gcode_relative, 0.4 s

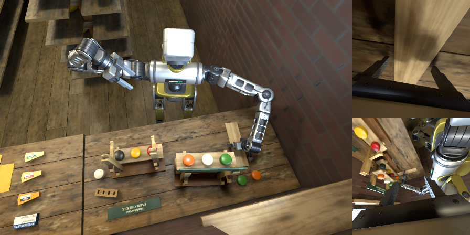R 225 -207 482, 2 60 -80, -100 0 -3, 69. L 363 430 20, -37 -5 -93, 13 -99 0, 110. Base. Camera 713 -15 1119, -43 3 -90, -2 100 4

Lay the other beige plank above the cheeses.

T2 G91 G1 X-1.2 Y0.0 Z-3.9
